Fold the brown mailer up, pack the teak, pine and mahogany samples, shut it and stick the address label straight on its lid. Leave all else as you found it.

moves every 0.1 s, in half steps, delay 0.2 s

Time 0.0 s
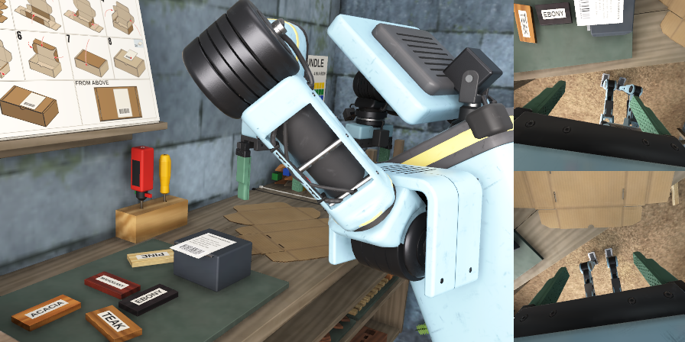C513 R565564532500600500580500560110e633523565 L508557464501600500580500560110e495499388

hold
R500496500e497506503 L500496500
R501486498e490512507 L500486500e494496499
R501474498e489510506 L500474500e491488500
R500462500e488502503 L501462498e494478499
R500450500502500501500e487492501 L501450498502500501500e496470498
R500452500e487484499 L500452500e498464499
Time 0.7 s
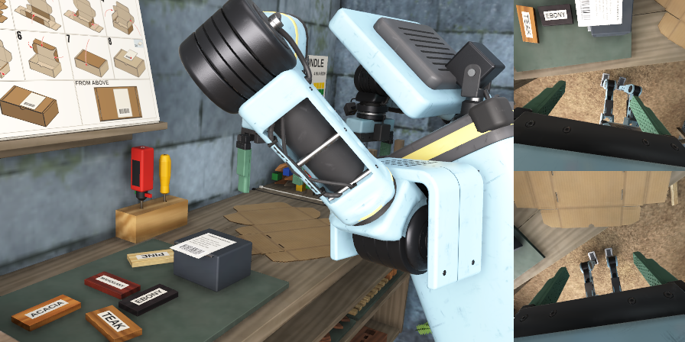C513 R565558532500600500580500560110e631525565 L508552463501600500580500560110e494496388

R499454497e493478497 L500454500e500460500
R500458500e495474498 L500458500e502460501
R500458500e495472496 L500458500e503460499
R500458500e495472496 L502458501e503460499
R500460500e498472495 L502460501e503460499
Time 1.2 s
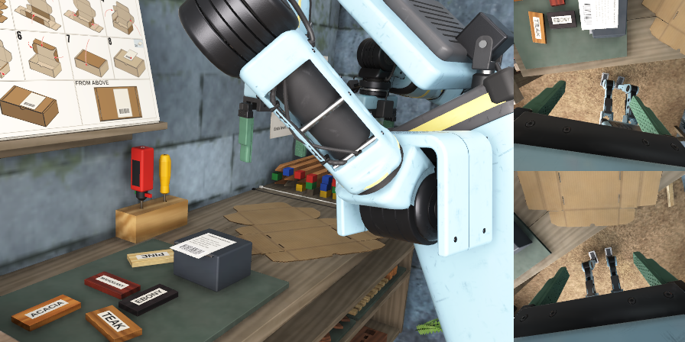C513 R565546532500600501580500560110e629519565 L508539463500600500580500560110e494486387

R500460500e498470495 L500460500e503460499
R500462500e498470495 L500462500e503460497
R501462498e499470493 L500462500e503460497
R501462498e501470494 L500462500e503460497
R500462500e501470494 L500462500e503458497
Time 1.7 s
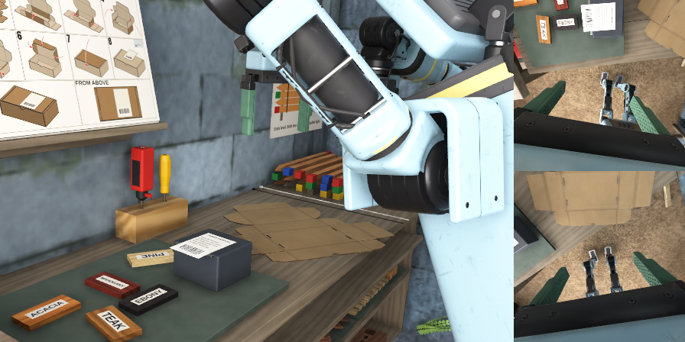C513 R565535532500600501580500560110e628511563 L508528463500600500580500560110e495475387

R499462502e501470492 L500462500e503456497
R500462500e502468490 L500462500e505454498
R498468499e502472490 L499466502e504454500
R497480501e504480491 L499478502e501456503
R499496502498500499500e501496494 L499494502498500499500
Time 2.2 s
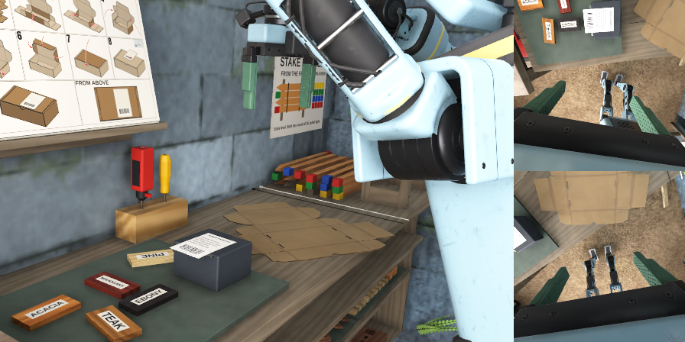C513 R565524532500600501580500560110e628502561 L508518463500600500580500560110e496463387

R499504502e498506499
L497504501
hold
L501494498
hold
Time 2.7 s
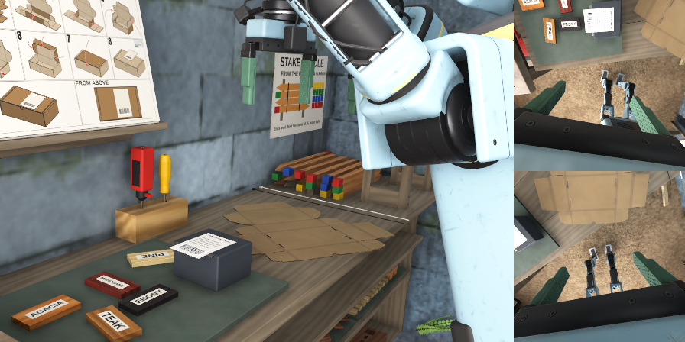C513 R565524532500600500580500560110e629502560 L508518464501600499580500560110e496460388

B500498502
B502494505
B503488510
B505483514
B506478518
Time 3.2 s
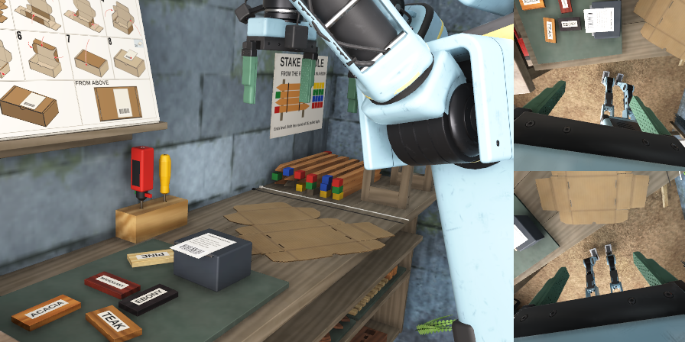C513 R565524533500600500579500561110e628502562 L509518464501600500579500562110e498460388

B507474522
B508470525
B509467528
B510465529
B510464530
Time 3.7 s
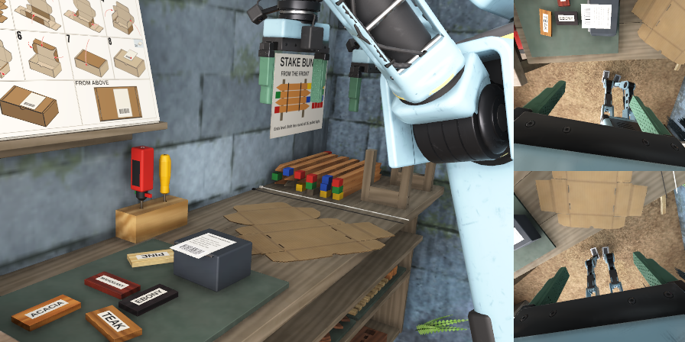C513 R566524540500600500575500567110e627502572 L515517467501600500574500567110e508460390

B510464531
L500500500 B510465530
B509466529
B508469527
B508472524
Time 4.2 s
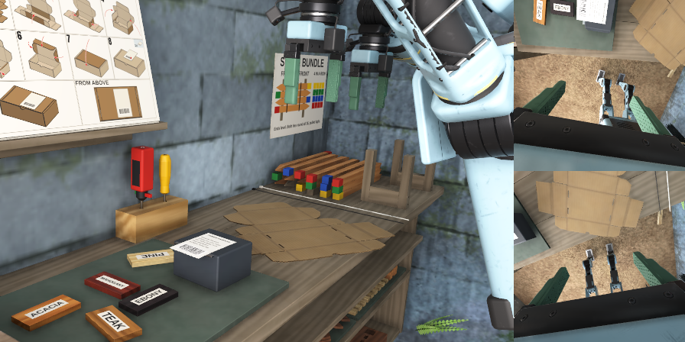C513 R566524551500600500566500575110e622502592 L525517472501600500565500576110e529460395

B507476520
B505480517
B504485513
B503490508
hold
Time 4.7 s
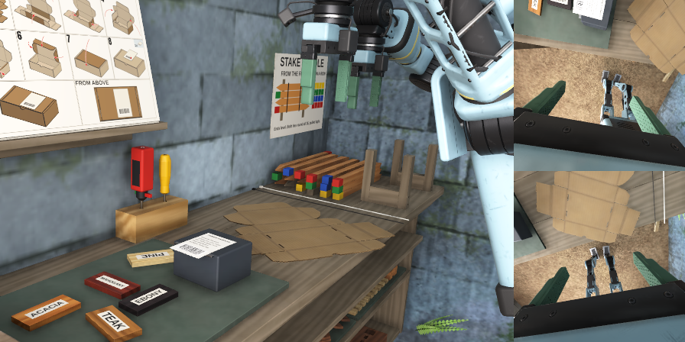C513 R565524558500600500560500580110e618502603 L530517476501600500559500580110e540460400

hold
hold
hold
hold
hold
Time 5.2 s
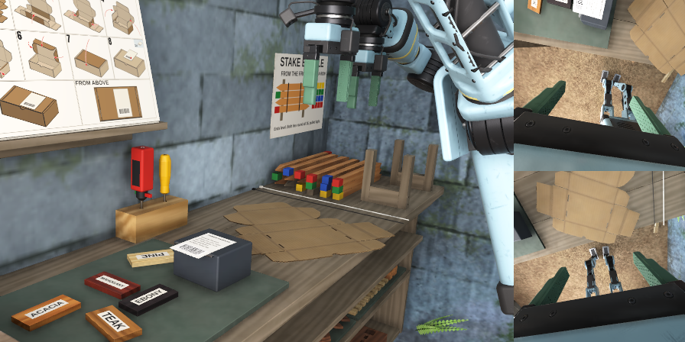C513 R565524558500600500560500580110e618502603 L530517476501600500559500581110e541460400

hold
hold
R495510496483514499460e517500512 L496520489503482488460
R494522495462530496460e537502525 L496542480507462475460
R502534505449548486460e550522536 L496564474507444459460
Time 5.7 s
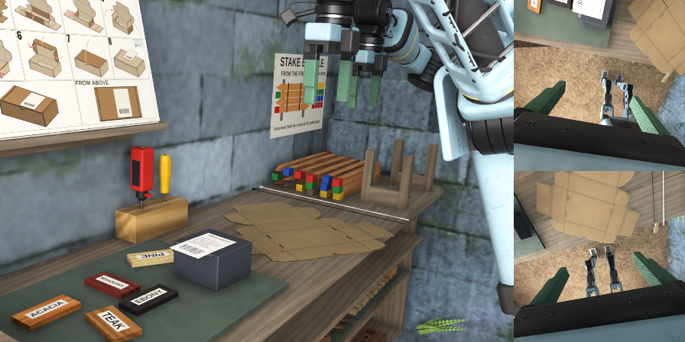C513 R565525558500600496562503578102e619502604 L530519476504600501555497584109e540461399

R511540514442560474460e554548540 L502574472508434449460
R509540513437566469460 L509580475508430444460
R502528510437568469460 L517576481505430441460
R497520507438568468460 L523568488503432440460
R492520507441564465470 L524562495501436439463
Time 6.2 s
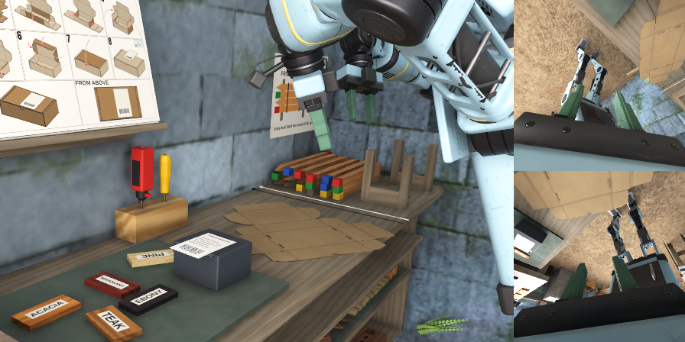C513 R566534560503583444595515527030e633515614 L532538469543588521492480598037e534483385

R490514508449556468500 L523548504500448445500
R487510509456546471500 L520536509500456452500
R487508509460542471500 L517528510501460454500
R483510514454548466500 L519528517502456446500e529644469
R478512519446556458500 L516528527503448435500e544648476
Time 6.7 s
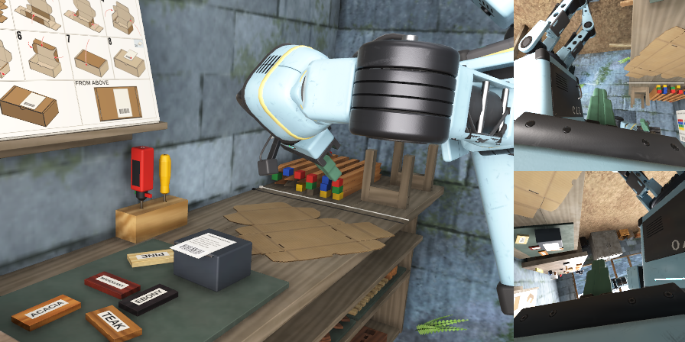C513 R564538562488553416597490479000e644526617 L538550470563563546444496583000e535505376

R474514523440558453500 L510522535502446428500
R471516526439558451500 L505512542503448425500
R466516531439556451500 L496502549506452424500
R466518533439556451500 L487496553508456424500
R465522535437554450500 L482488564509464427500
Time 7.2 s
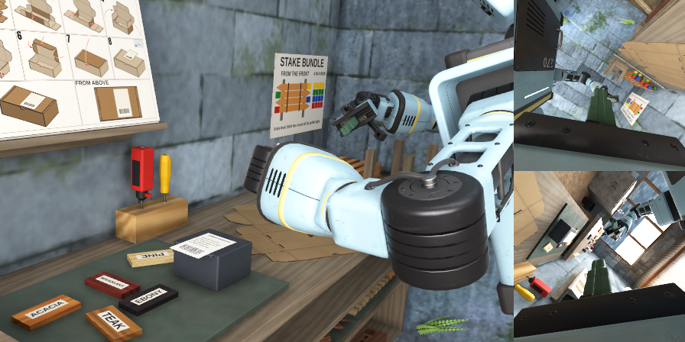C513 R556541569453515413558431457000e658538617 L541556480558515580424545547000e547540370

R467524535435552449500 L482482575511472428500
R467528540434552451500 L468476586509474423500
R468528542434552453500 L452474592505472417500
R469532545434554453500 L443476597500474412500
R472536549434554453500 L437482601496478411500
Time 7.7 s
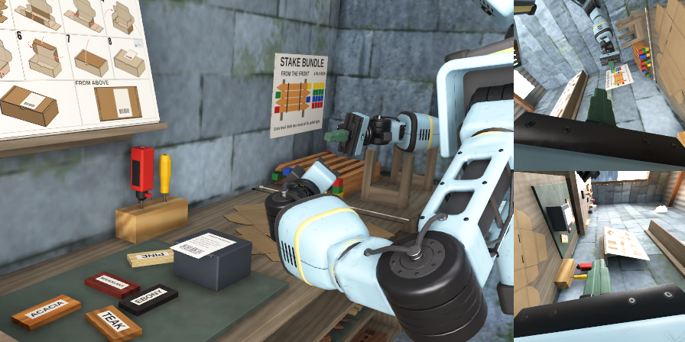C513 R546548579419500442502400497000e668543616 L533551502528477593462586533000e549560380

R477540551435556455500 L434490606487482411500
R481544551436556456500 L436502612480486412500
R484546541440554458500e488490503 L443516606473488420500
R487544529444552459500e476498500 L450528596466488425500
R489544519442552458500 L453542584458486428500e420440571
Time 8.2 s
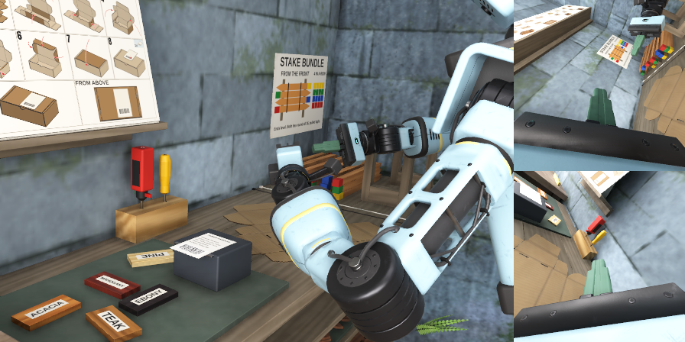C513 R540558591402516484478424561000e668541617 L518550531494482598534592519000e536566401

R492542514437556459500 L457556577449484429500e425436578
R497542512437560460500 L462568569441482427500e433432586
R503544512439562459500 L463570553438478433500
R512544512444566459500 L470568537440472438500
R518542508446570458500 L474564523440466442500
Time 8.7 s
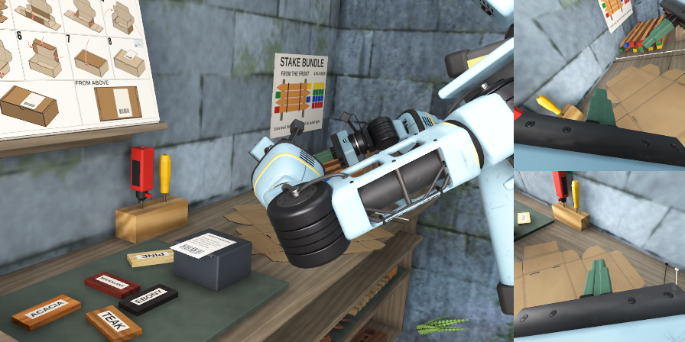C513 R538570596415552514502478597000e657543615 L507566551483536592584554494000e518550423

R523538504451572458500e429504481 L482556516441460447500
R524534500454574457500e426498480 L486548511441456451500
R528532497456576456500e426500475 L495542511439450455500
R530530492461576456500e426494473 L506538511437444459500
R525520487467568461500e437490474 L515526511447450467500
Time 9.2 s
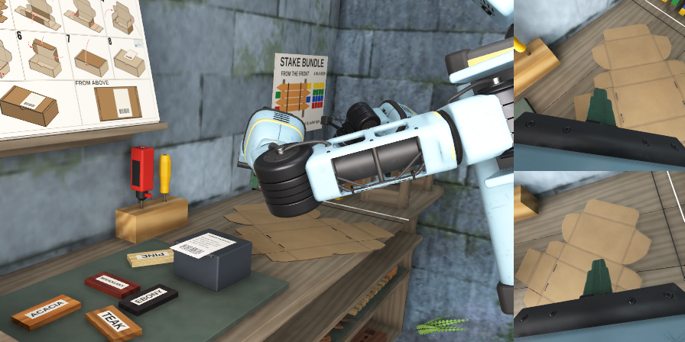C513 R544581596458588524563510577000e639545610 L502581555485585550599508515000e515543451

R518514489476554470500e452494476 L515518507460460477500
R510508492487532481500 L510512502475474487500
R504504495493512490500
hold
R500500500500500500500
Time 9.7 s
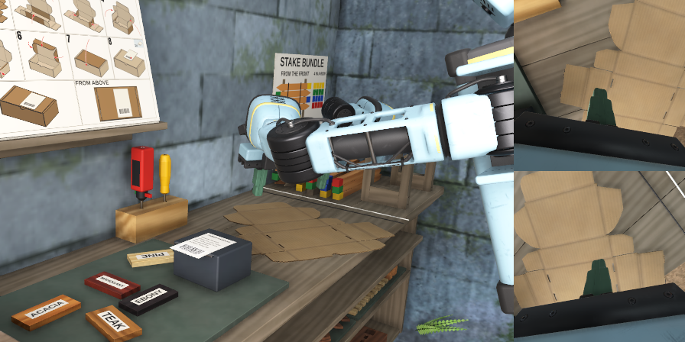C513 R548585594489598515590503544000e628544605 L505585557492598517590500544000e520538471

hold
hold
R500512500 L499514502
R497530501 L499534502
R496550500 L499554502
R494564499 L501568503
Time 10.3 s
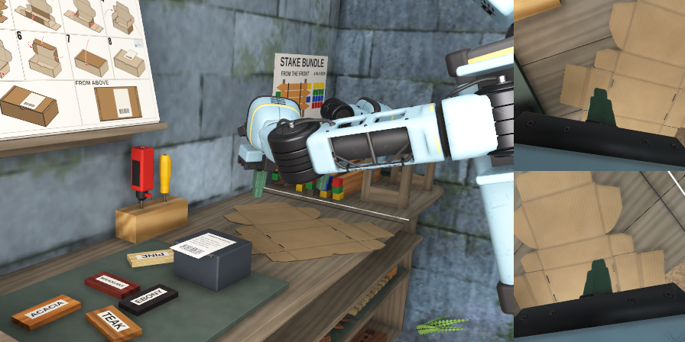C513 R548588594489598515590503544000e628545604 L505588557492598517590500543000e521539471

R494572499 L501578503
R493574501 L501580503e513528506
R494562499 L499566502
R496544498 L499546502
R497530501 L502534501
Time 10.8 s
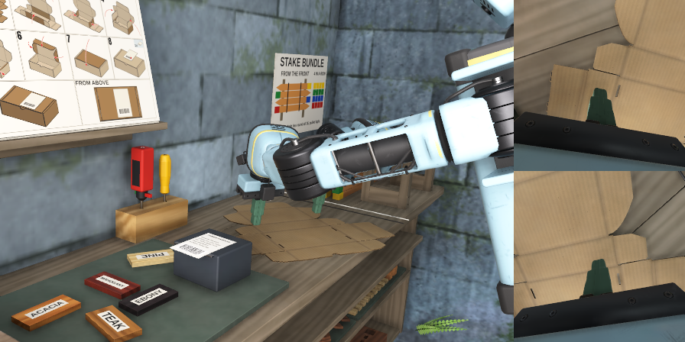C513 R547606594489598515590503544000e628553600 L505607557492598517590500543000e524547472

R502530501 L500530500
R501522498 L500524500
R500510500
hold
hold
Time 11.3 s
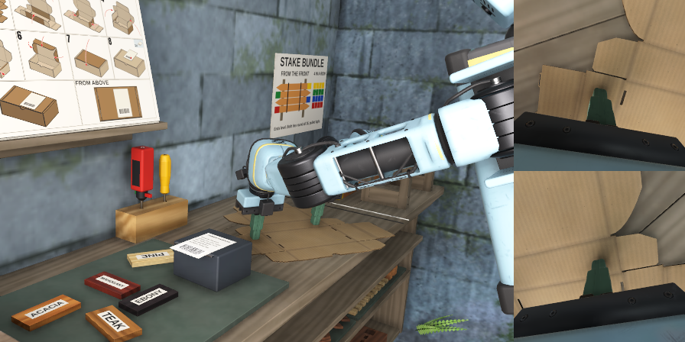C513 R546611594489598516590503544000e628555599 L505614558492598517590500543000e526549473

L500508500
L500512500
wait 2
R497508503500496500500 L502510496498494499500
R492508507500490500500 L506508492498488499500
R486508516500482500500e494490504 L513508486498482499500
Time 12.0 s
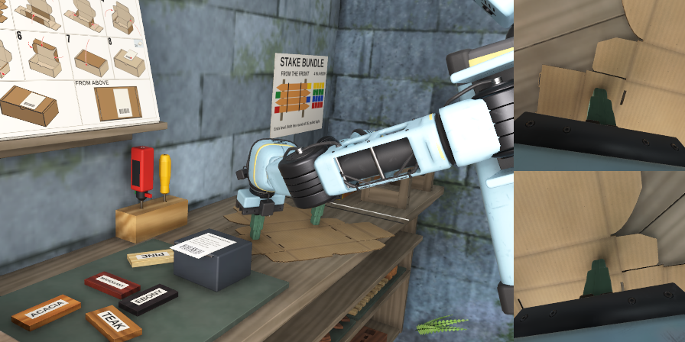C513 R546611594489598516590503544000e628555599 L505614558491598518590500544000e526550473

R482508520500478500500e492486503 L516508483499478497500
R481508522500476500500 L521508483499476497500
R480508520500476500500 L521508483498476499500
R480508520500476500500 L523508484498476499500
R481508518500476500500 L523508484499474497500
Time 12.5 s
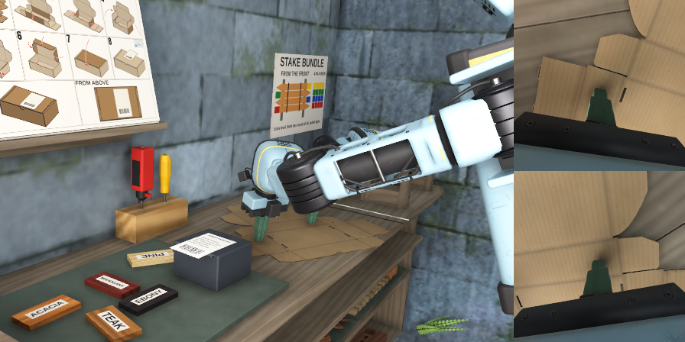C513 R543611597486598513580503560000e626552600 L509614554488598516581500559000e525552469

R481508518500476500500 L526508486499474497500
R480508515499474502500 L526508486498476499500
R480508515501474503500 L528508486499476497500
R481508513502476501500 L527508488499476497500
R485508509500482500500 L524508491499480497500
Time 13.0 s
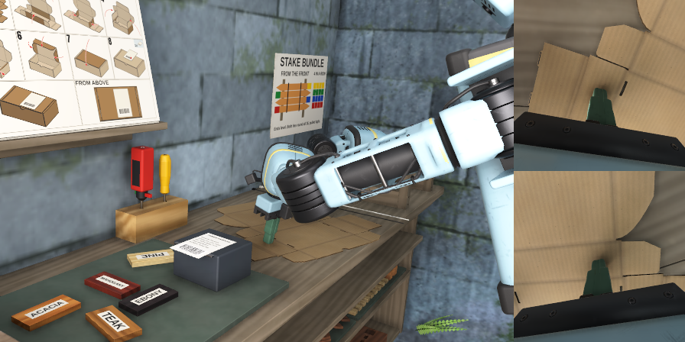C513 R538611601483598509565504576000e623550599 L515614551485598513565500576000e526555466

R489508506500486500500 L518506495498486499500
R493508506 L506494496498492499500
L486480498e489484500
L425474495e480468495
R499508502 L382480489
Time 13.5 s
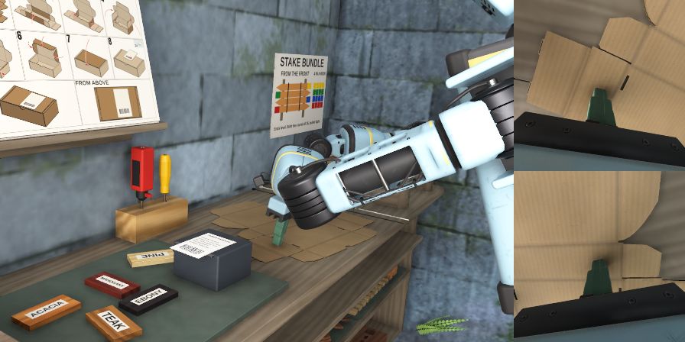C513 R535611602482598507554503584000e621550598 L519613549484598510554500584000e526555466

L410488490
hold
hold
hold
hold
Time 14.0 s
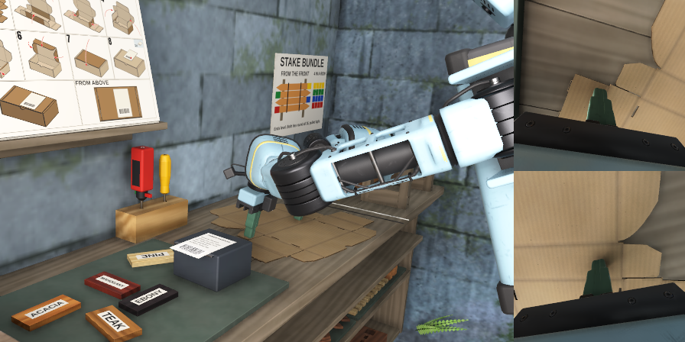C513 R535611602482598507554503584000e621549598 L502609547484598510554500584000e523550465

hold
L497504501
hold
hold
hold
L477514522500516500500
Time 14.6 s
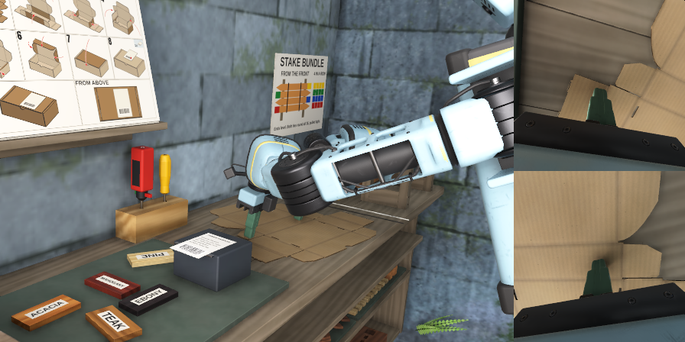C513 R535611602482598508554503584000e621549598 L502609547484598510554500584000e523551465

R500510500 L453526545500532500500
L457528542500530500500
L478524521
L499518513
L512510517
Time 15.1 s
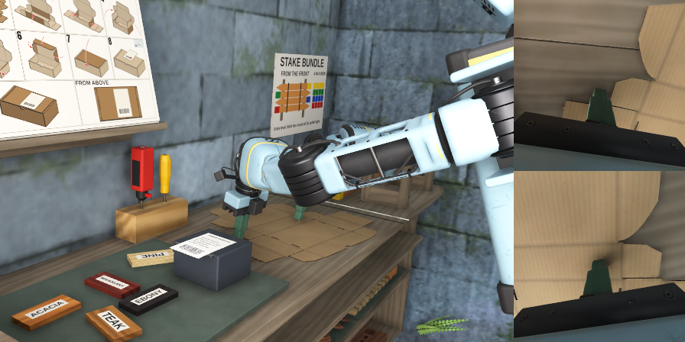C513 R535611602482598508554504584000e621549598 L494614554486598513568500573000e527549475

L520508524
L521508522
L516502518
L510492511
L508480510
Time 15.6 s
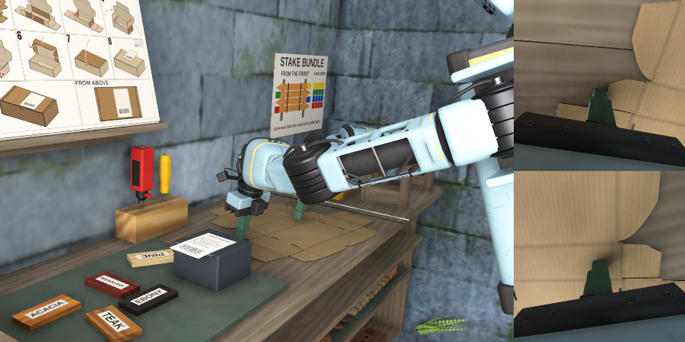C513 R535611602482598508554503584000e621549598 L497614557485598512568501573000e529549478

L511468514
R500510500 L516462518503502497500
L521460522507502494500
L528464530508502493500
L536470538509502491500e502486514
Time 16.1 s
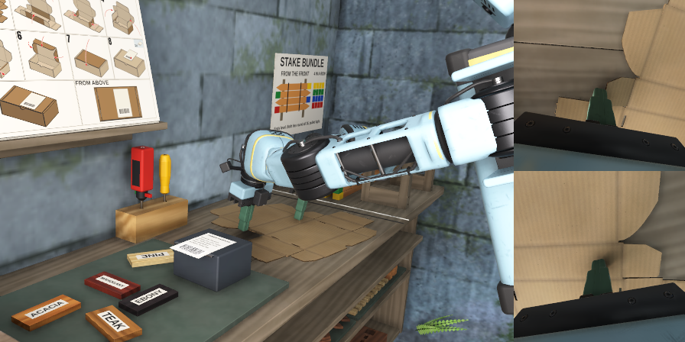C513 R535611603482598508554503584000e621549598 L499606559486598514569499573000e527546478

L541482545509502491500
L543498546508500493500
L539508544508500493500
L535520540507500494500
L528530535507502494500
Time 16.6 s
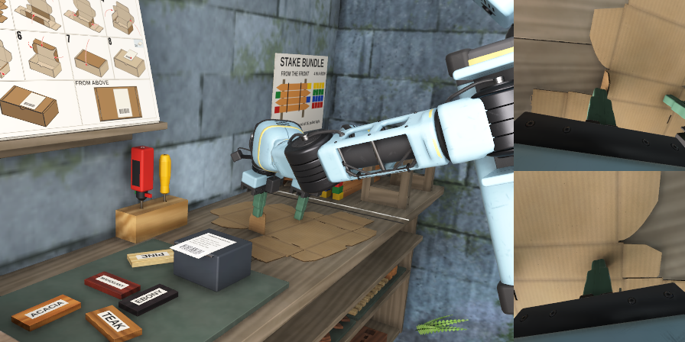C513 R535611603482598508554503584000e621549598 L509602570493598521569489572000e531545483

L524536529504502495500
L519540522
L513542515
L513528515
L521500522
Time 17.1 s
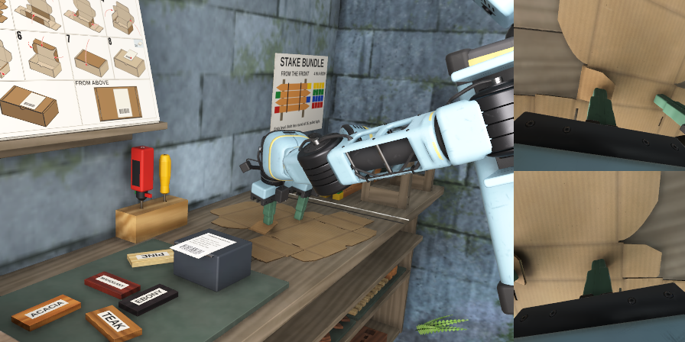C513 R535611603482598508554503584000e621549598 L515612576496597524569485571000e538548490

L533490534
L535496540
L524510529
L511524514
R498502499 L502524505503500497500
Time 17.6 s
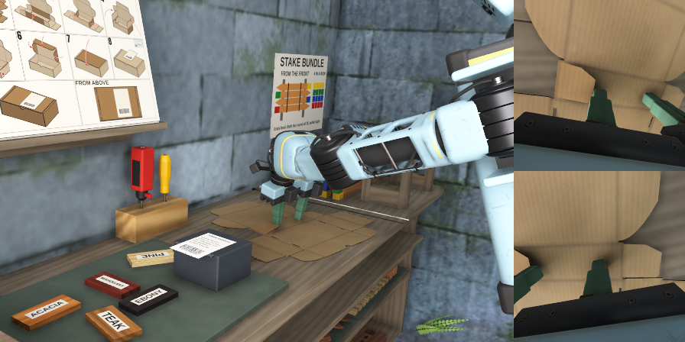C513 R535611603482598508554503584000e621549598 L522611583497597524569485571000e543546496

R498488499 L503514503507500494500
R525478522497510501500 L503510503510502492500
R572474570497528503500e575490553 L500510500512502488500
R601492596500532500500e595492558 L501510498509502489500
R594510593504520495500e578494542 L500510500504500495500
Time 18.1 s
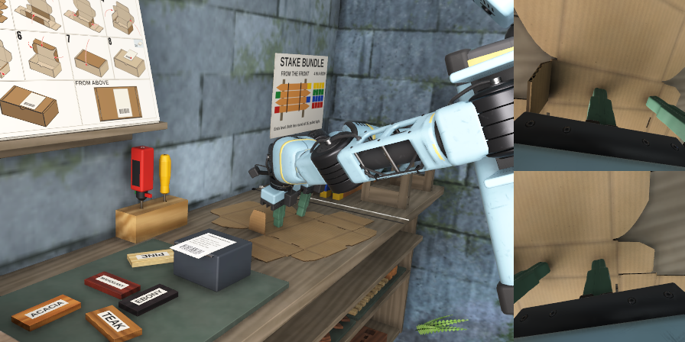C513 R542608609482598508562505578000e629548603 L522613584503595531568475569000e543548495

R563526565506506492500
R527530532
R499524502
R485512484
R479506478
